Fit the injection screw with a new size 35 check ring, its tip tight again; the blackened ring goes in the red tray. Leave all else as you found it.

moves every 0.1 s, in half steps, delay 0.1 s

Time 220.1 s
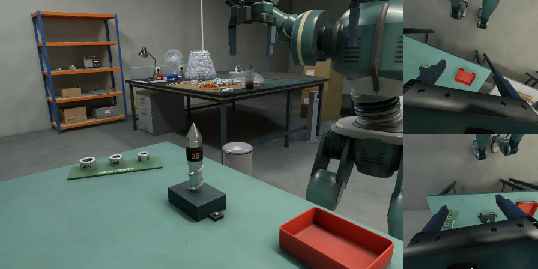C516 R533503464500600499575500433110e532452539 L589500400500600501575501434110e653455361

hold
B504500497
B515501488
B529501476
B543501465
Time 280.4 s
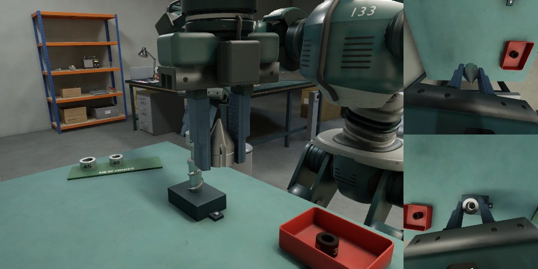C516 R492541393470587460420500561034e483478483 L503529324500600500590500544031e576490318

R500510502
R502514500
R502514500
hold
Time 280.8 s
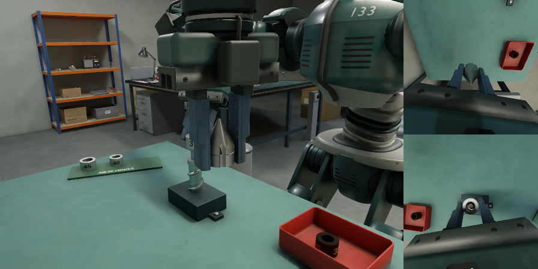C516 R492544393470587461421500561034e483479483 L503529324500600500590500544031e576490318

hold
R500500500
hold
R500502500
R500510500
R500518500
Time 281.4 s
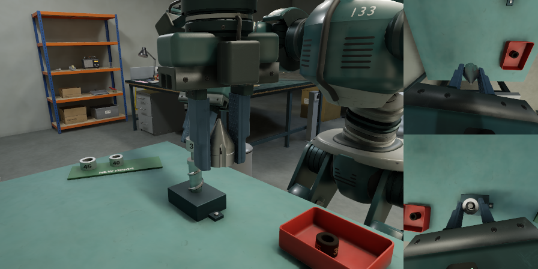C516 R492545393470587461420500561034e483480483 L503529324500600500590500544031e576490318

R500522500
R502520500
R502516500
R500512500
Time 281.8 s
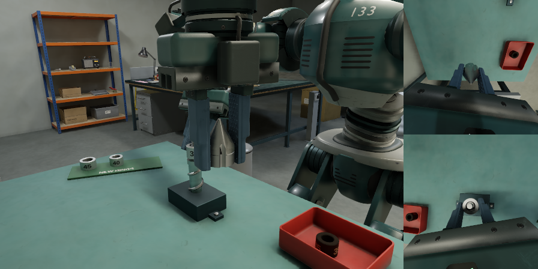C516 R492549393470587461420500561034e482482482 L503529324500600500590500544031e576490318

R500508502
hold
hold
R500508502500500498518
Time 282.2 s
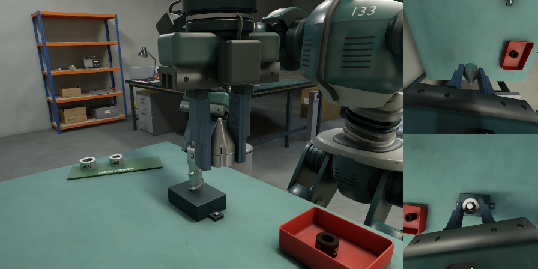C516 R492550393469587460420500561034e482483482 L503529324500600500590500544031e576490318

hold
hold
hold
R500500500
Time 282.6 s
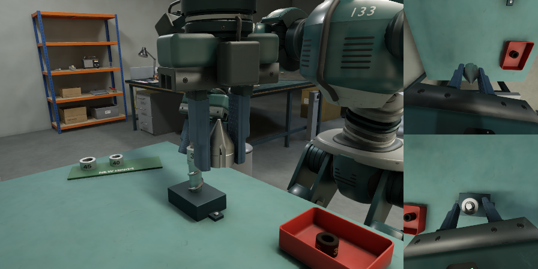C516 R492551393470587460420500561052e482483482 L503529324500600500590500544031e576490318

hold
R500488500 L497500512
R500468500 L497500532
R498444502e506464511 L493500558
R492422507e510454519 L491502580
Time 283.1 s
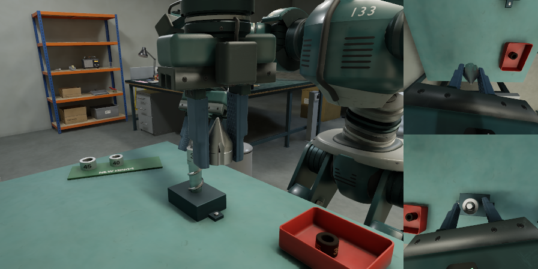C516 R492548393470587460420500561052e482482483 L502529327500600500590500544031e576490318

R478426524500504500500e512462539 L490502592
R458448550500508500500 L489504598
R444472569500512500500 L486502599e463498531
R436484576500514500500 L488502602e464496533
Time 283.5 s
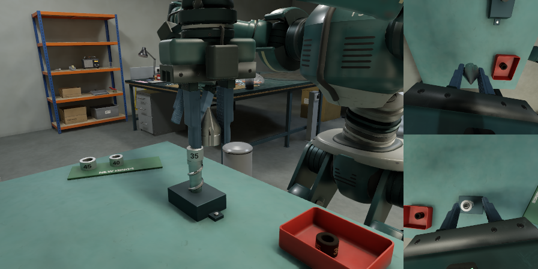C516 R488534399469587461422500563052e485475491 L500529345500600500590500544031e570491322

R436490578502514500500 L488502600e461494536
R436492578502514500500 L488504600
R436492578500514500500 L488502600
R435494580500514500500 L488504600
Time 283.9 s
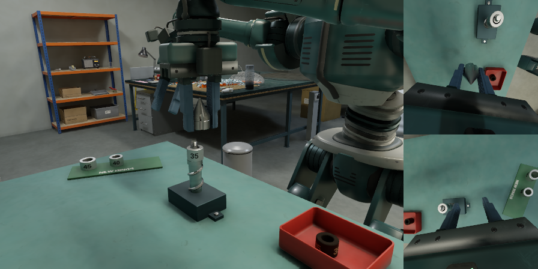C516 R474530415465587465429500570052e489476509 L497530367500600500590500544031e561490330

R436490576502514502500 L487506597
R441492571502514502500 L489512596
R450494561500510500500 L491526576
R463496545500508500500 L494542544
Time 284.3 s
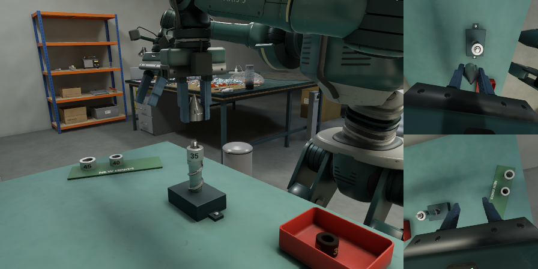C516 R460529431461587469437500577052e495481523 L495532389500600500590500544031e552491342

R478496526 L496548518
L499540504e500518500
R498500502e502498500 L500526500e501506496
hold
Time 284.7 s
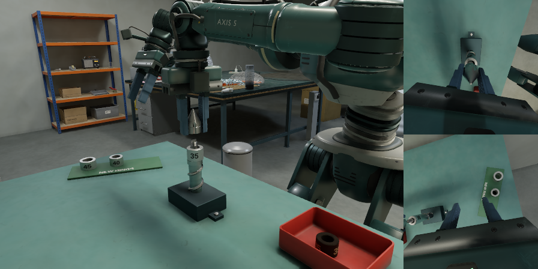C516 R455528438461587470439500579052e497483527 L494541395500600500590500544031e550495346

hold
hold
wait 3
L500500498
hold
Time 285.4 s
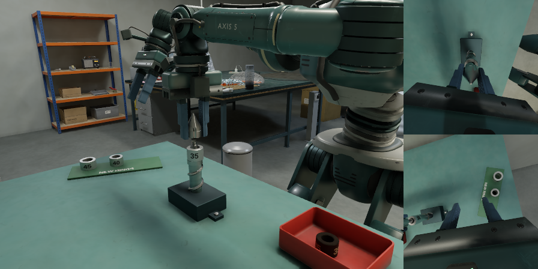C516 R455528438460587470439500579052e498483527 L494542395500600500590500544031e550495345

hold
hold
L500506500
L500512502
L500516500
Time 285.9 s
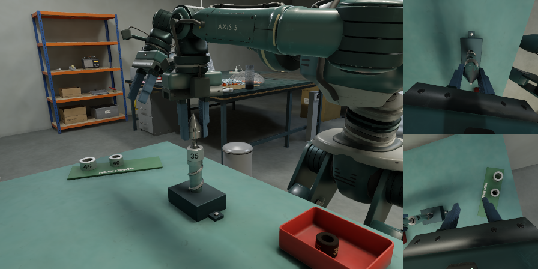C516 R455528438460587470439500579052e498483527 L494543394500600500590500544031e551496345

L500516500
L500512500
hold
hold
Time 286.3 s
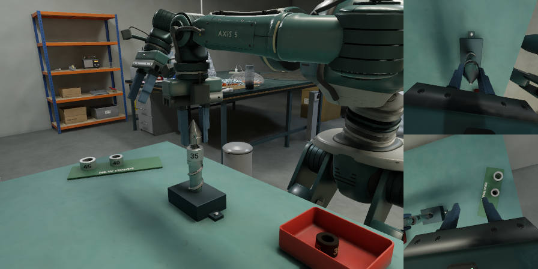C516 R455528438460587470439500579052e498483527 L494546394500600500590500544031e551497345

L500504502500544500500
L500504502500590500500
L500504502500608500500
L502504502500610500500e500494498
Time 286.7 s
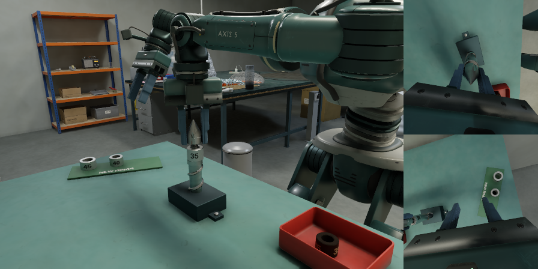C516 R455528438460587470439500579052e498483527 L494546394500600500599500514031e551497345

L502504502498610500500
L502504502498610500500
L502504502498610498500
L504504501498610498500
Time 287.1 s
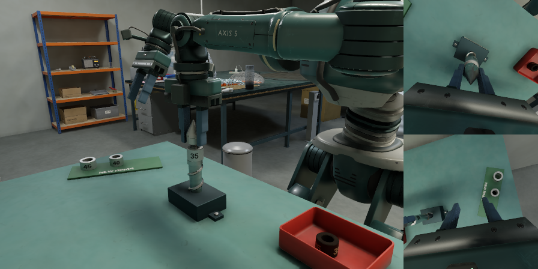C516 R455528438460587470439500580052e498483527 L493546394499600500572500431031e551496345

L504504501498610498500e500498500
L504504501498610498500
L504504501498610498500
L504504499498610498500e500496500
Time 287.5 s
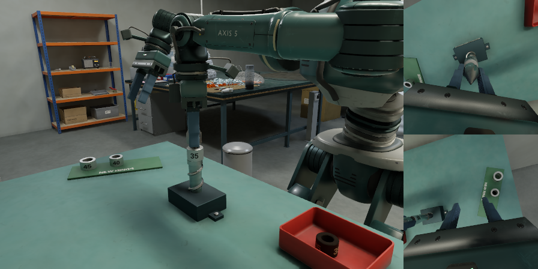C516 R455528438460587470439500580052e498483527 L493546395499600501500501400031e551496345

L504504499496610499500
L504504499496610499500
L504504499496610499500
L503504497496610499500e500496500
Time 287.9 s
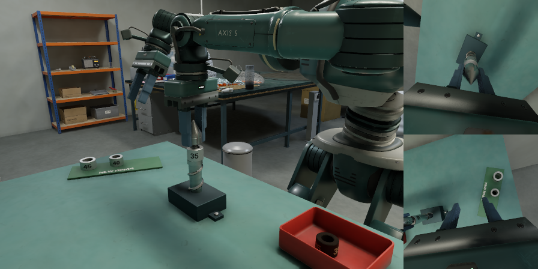C516 R455528438460587470439500579052e498482527 L494546395499600501428500431031e551496345

L503504497496610499500
L503504497496610499500
L503504497498610500500
L501504496498610500500e500492498
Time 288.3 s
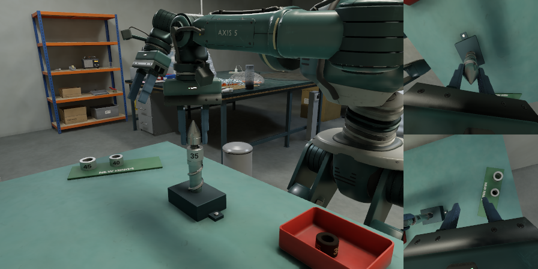C516 R455528438460587470439500579052e498482527 L494546395500600501400500494031e551496345

L501504496498610500500
L501504496498610500500
L501504496498610500500
L500504498498610500500
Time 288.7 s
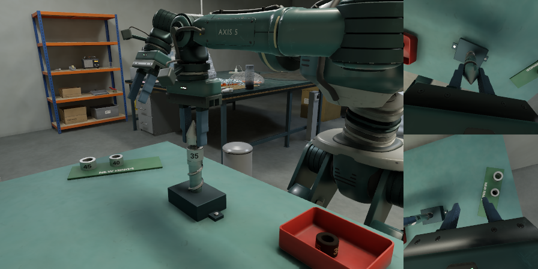C516 R455528438460587470439500580052e498483527 L494546395500600501434499575031e551495345

L498504498498610500500e500496500
L498504498498602500500
L498504498498564500500
L498504498498524500500
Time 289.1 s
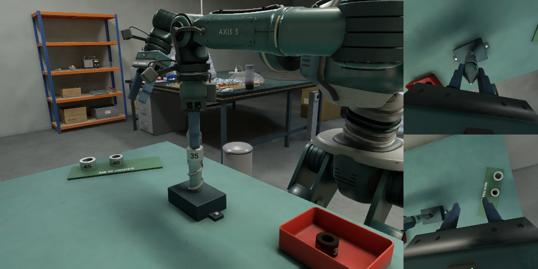C516 R455528438460587470439500579052e498483527 L494546395500600501502499600031e551495345

hold
hold
L498504500498500500510
hold
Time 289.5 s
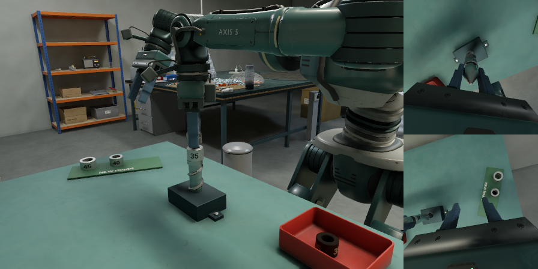C516 R455528438460587470439500579052e498483527 L494546395500600501507499600031e551495345

hold
hold
L502500500500494502500
L500500500500456502500
